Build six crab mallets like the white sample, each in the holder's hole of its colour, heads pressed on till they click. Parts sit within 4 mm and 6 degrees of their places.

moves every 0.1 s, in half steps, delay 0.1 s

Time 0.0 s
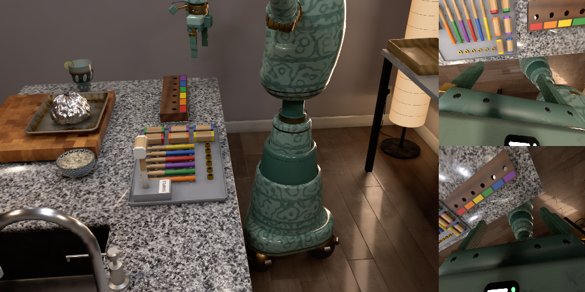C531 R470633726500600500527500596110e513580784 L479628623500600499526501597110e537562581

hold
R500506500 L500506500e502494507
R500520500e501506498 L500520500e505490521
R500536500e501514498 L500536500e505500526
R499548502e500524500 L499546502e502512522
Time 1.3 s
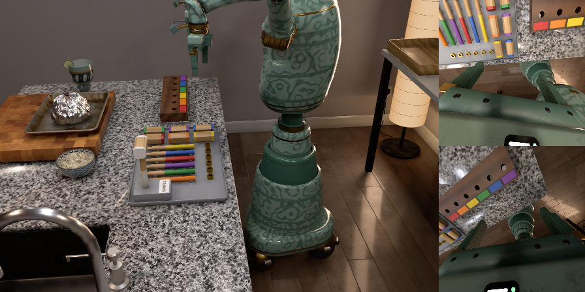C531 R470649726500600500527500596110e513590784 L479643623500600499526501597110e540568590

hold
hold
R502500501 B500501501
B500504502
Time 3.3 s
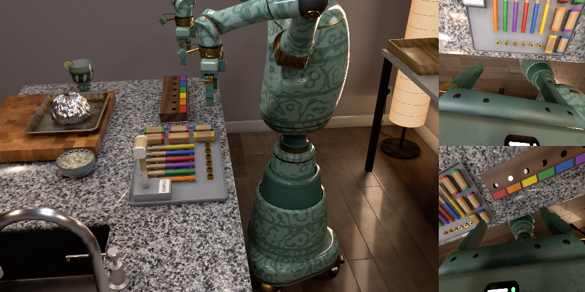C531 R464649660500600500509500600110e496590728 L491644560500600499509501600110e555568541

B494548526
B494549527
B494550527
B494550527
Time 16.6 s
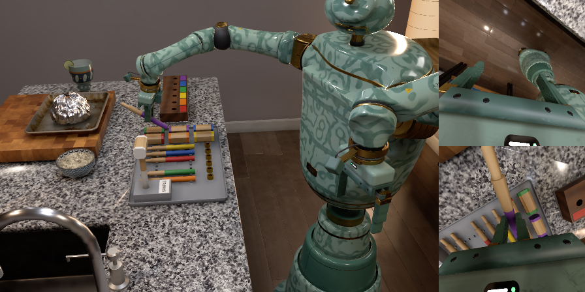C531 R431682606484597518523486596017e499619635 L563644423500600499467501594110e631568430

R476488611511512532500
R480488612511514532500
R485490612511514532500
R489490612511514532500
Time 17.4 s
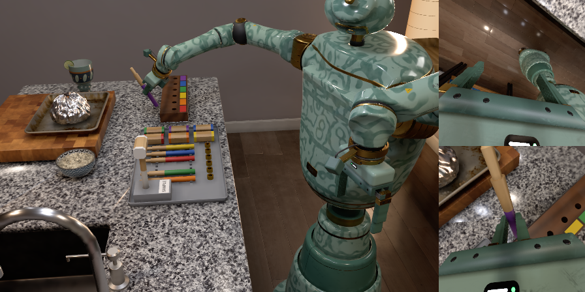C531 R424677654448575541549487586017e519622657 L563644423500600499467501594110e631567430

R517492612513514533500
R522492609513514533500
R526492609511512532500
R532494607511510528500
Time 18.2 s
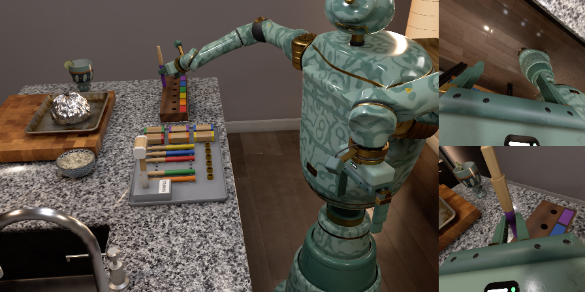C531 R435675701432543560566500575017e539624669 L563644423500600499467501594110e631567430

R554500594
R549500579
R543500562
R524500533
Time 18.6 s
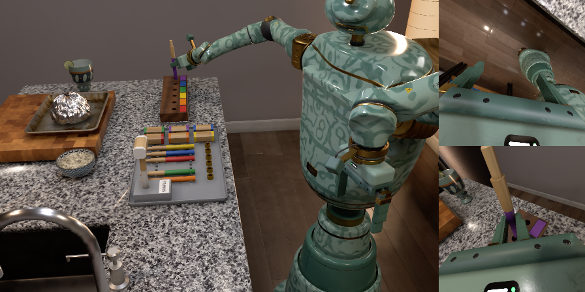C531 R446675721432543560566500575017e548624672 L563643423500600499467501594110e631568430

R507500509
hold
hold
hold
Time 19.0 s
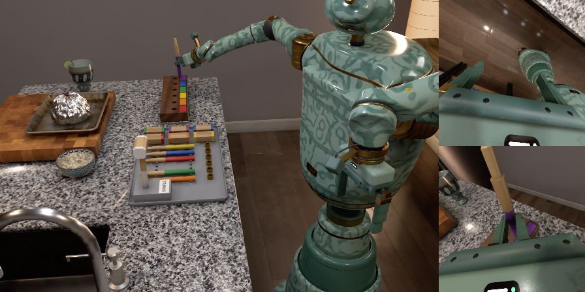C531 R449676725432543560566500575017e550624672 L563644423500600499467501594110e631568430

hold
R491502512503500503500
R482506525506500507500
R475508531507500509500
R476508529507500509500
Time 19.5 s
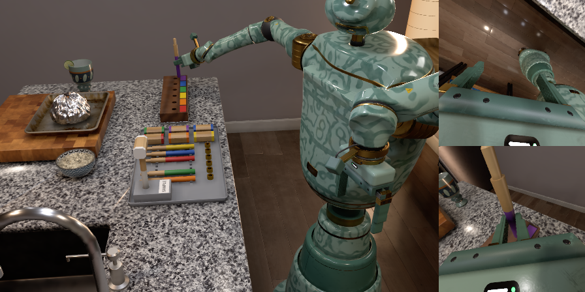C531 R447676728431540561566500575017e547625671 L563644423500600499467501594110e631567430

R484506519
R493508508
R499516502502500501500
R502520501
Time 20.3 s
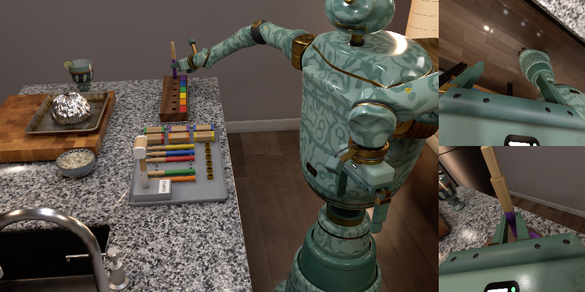C531 R444681732430535562566500575017e538626668 L563643423500600499467501594110e631568430

R500502500
R500518500
R500536500
R500540500
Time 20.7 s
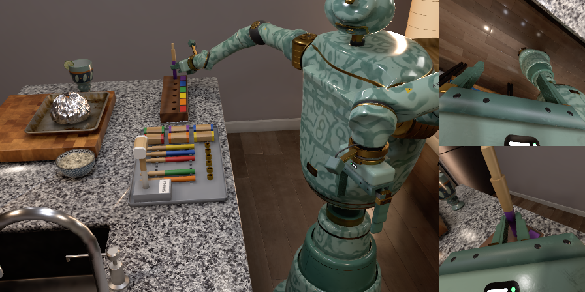C531 R444683732430535562566500575017e536627667 L563644423500600499467501594110e631567430

R502534501500500500513
R502518501
hold
hold
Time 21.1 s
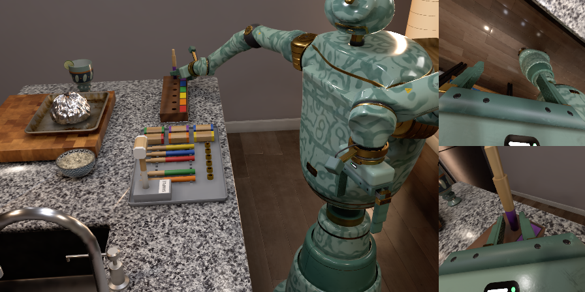C531 R444690732430534562566500575030e531629665 L563643423500600499467501594110e631568430

R503498497
R522492483
R540482464
R538468442e578474532 Le500500500
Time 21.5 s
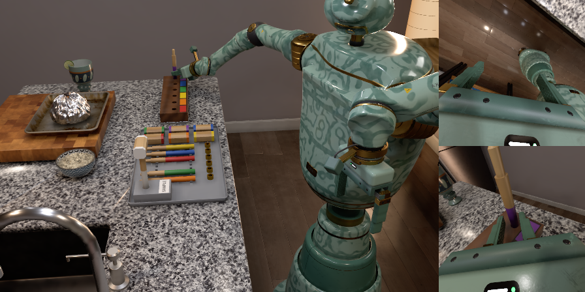C531 R447689730430535562566500575030e534628667 L563644423500600499467501594110e631568430

R523458423e565476525
R509456409
R503460403499500497500
R503470405494494487500
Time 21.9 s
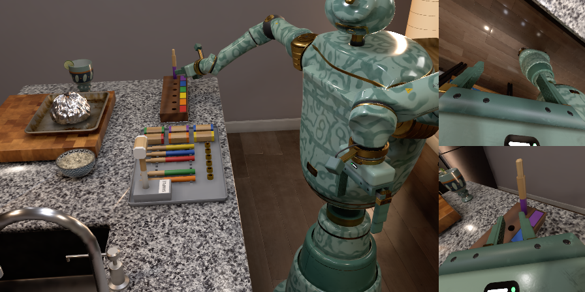C531 R451680712430535562566500575030e549623672 L563644423500600499466501594110e631567430

R504476407492490476500
R502482406490488470500
R501486404489486468500
R501492404490486466500
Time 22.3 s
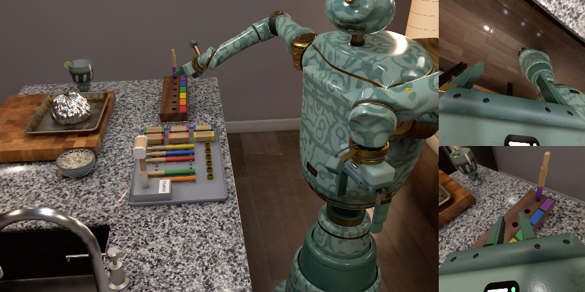C531 R452676695433548556562494579030e553620673 L563643423500600499467501594110e631567430

R501494404490486466500
R502496402487486467500
R503498403487488467500
R502502402489488468500
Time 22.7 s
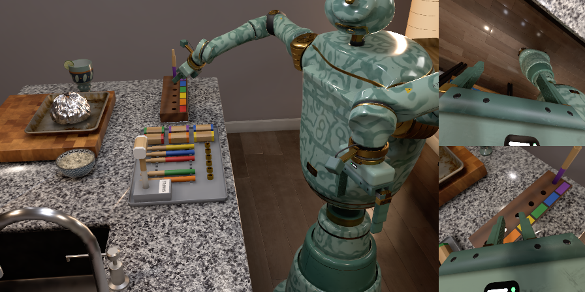C531 R452674672443570543550487586030e550619672 L563644423500600499467501594110e631567430

R502506402489486468500
R503508405490486466500
R503510405490486466500
R503512405487488467500
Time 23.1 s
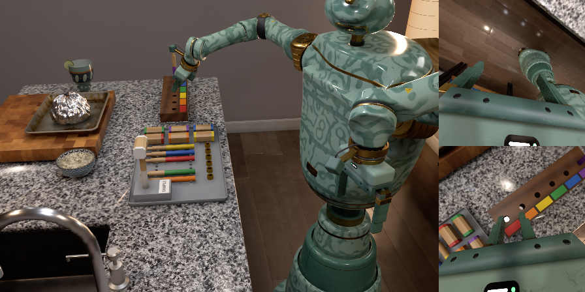C531 R452675654456583534539484591030e539621669 L563644423500600499467501594110e631567430

R503514405487488467500
R505518405489488468500
R505520405489488468500e435508458
R503522409489488468500
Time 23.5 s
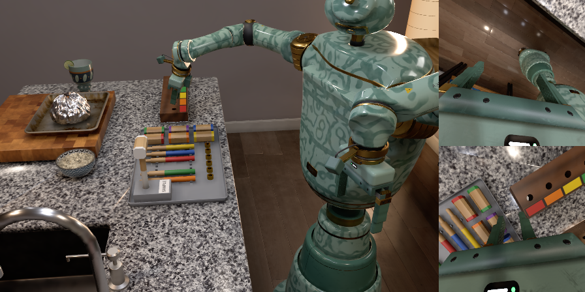C531 R453679633475594522526484595030e525625662 L563644423500600499467501594110e631567430

R503522409489486468500
R505528410489486468500
R504530412489488468500
R506534412488488470500
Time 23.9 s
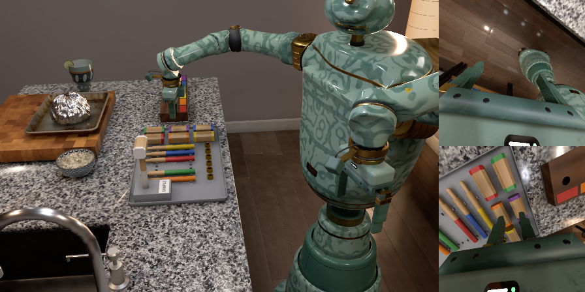C531 R453685610500599512511488599030e511627650 L563644423500600499467501594110e631567430

R505536414488488470500
R507538417489488468500
R505538420490488470500
R505534431490490475500
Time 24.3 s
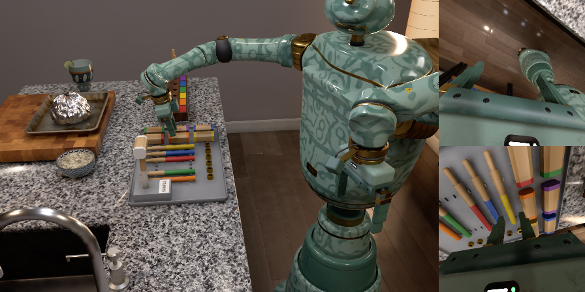C531 R454693592523597504500495600030e500631635 L563644423500600499467501594110e631567430

R505528448493492480500
R503516471495494490500
hold
hold
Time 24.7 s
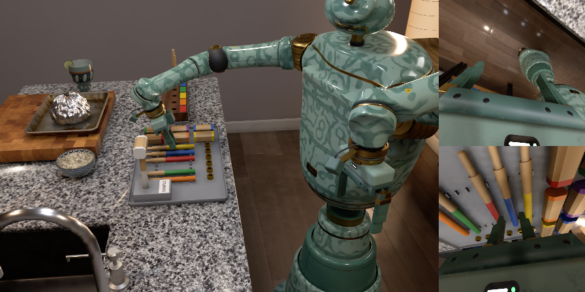C531 R455698582535594502494500600030e495635622 L563644423500600499467501594110e631567430

hold
R499520502
R499540502
R501544503
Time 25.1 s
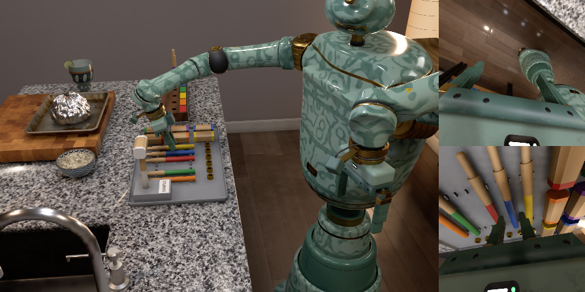C531 R454701583534594502494500600030e495636621 L563644423500600499467501594110e631567430

R502534501
R500518500
R500506500
hold
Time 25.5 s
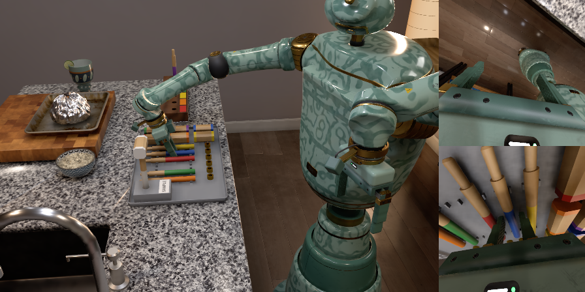C531 R454707583534594502494500600030e495640620 L563644423500600499467501594110e631568430

R502498501500500500470
hold
hold
R500500500
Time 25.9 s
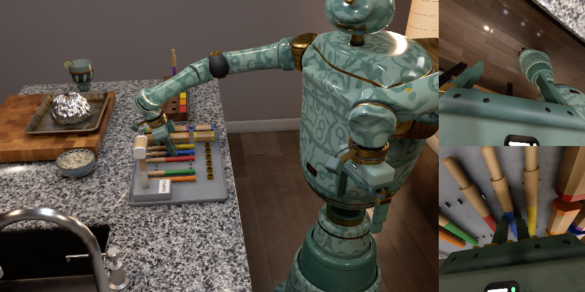C531 R455707583534594502494500600017e495640620 L563644423500600499467501594110e631567430

R499496502
R499472502501500503500
R495448509502502505500
R479442533505508515500
R464448561508512524500
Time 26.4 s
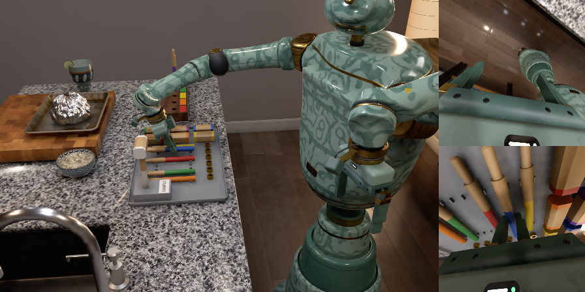C531 R454701584532595502495499600017e495637622 L563644423500600499467501594110e631567430

R456456580510514530500
R456462590511514532500
R459466594511514532500
R465468596511514532500
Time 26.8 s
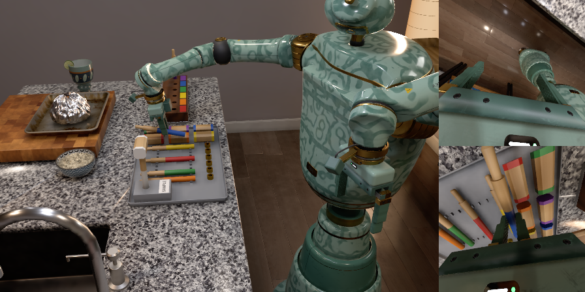C531 R445692600513599507506492600017e499631634 L563644423500600499467501594110e631568430

R468470599511514532500
R473472603511514532500
R477476603511514532500
R484478603511514532500
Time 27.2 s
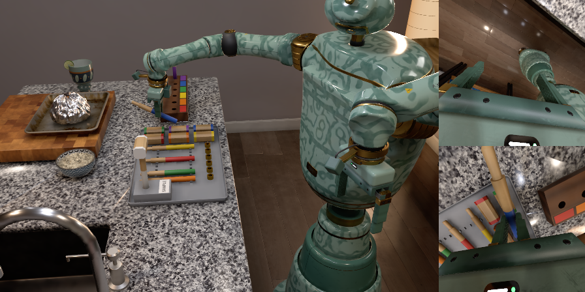C531 R439686618493599514517488598017e508628646 L563644423500600499467501594110e631568430

R487478605511514532500
R491480606511514532500
R497482606511514532500
R502484606510514534500
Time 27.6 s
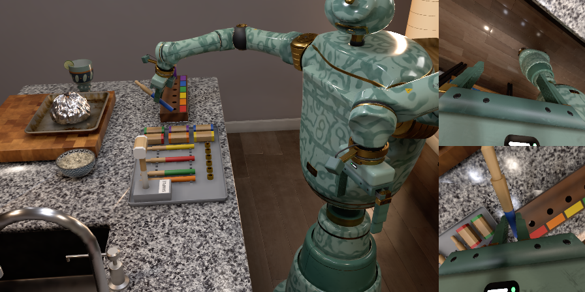C531 R435681644469592525533485593017e519627657 L563644423500600499467501594110e631568430

R506486607510514534500
R510486607511514532500
R515486605511514532500
R520488604513514533500
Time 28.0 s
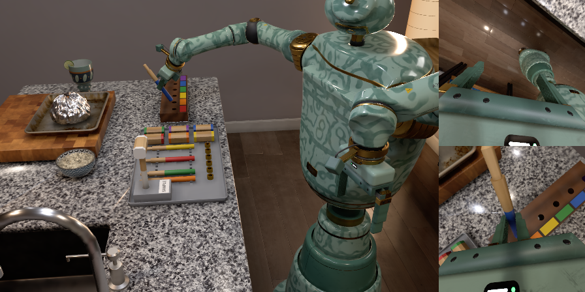C531 R436678664453581535544487589017e532624666 L563644423500600499467501594110e631568430

R525492602513514533500
R531494602511514532500e552488520
R536494602511514532500
R538494596511514532500
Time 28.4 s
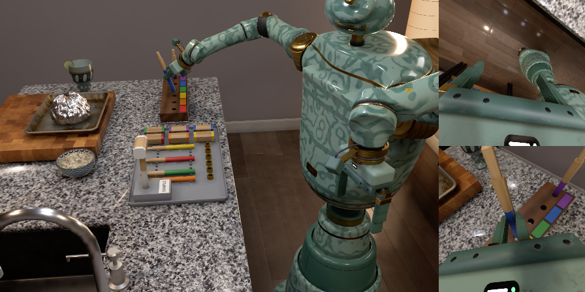C531 R442676690439562549558492581017e544620670 L563644423500600499467501594110e631568430

R537496581509512527500
R532498562507510522500
R517498534504506512500
R505498510
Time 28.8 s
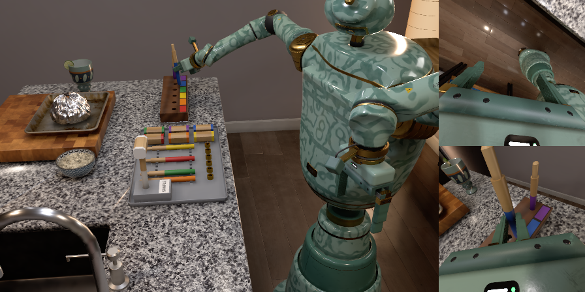C531 R450675707433545558566500576017e551618672 L563643423500600499467501594110e632568431

hold
R500498500502500501500
hold
hold
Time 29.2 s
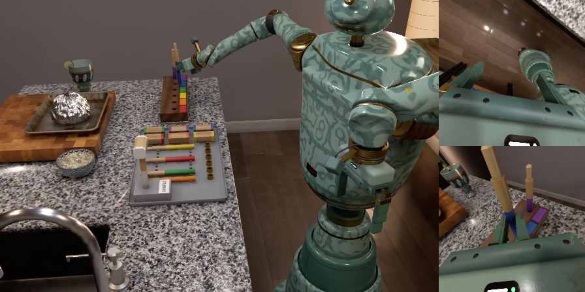C531 R450675709432544559566500575017e551618672 L563644423500600499467501594110e631568431

R491502512503500503500
R482504525506500507500
R475506531509500510500
R476508529509500510500
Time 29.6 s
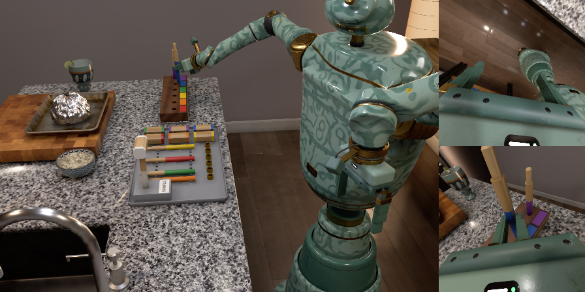C531 R449676711432541560566500575017e549620672 L563644423500600499467501594110e631568431

R485510518
R495510509
R501516503502502501500
R500520500
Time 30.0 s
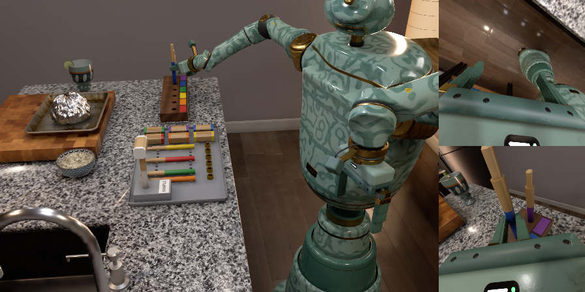C531 R445678716430535562566500575017e544622671 L563643423500600499467501594110e631568431

R498514499500500500500
R502504501
hold
hold
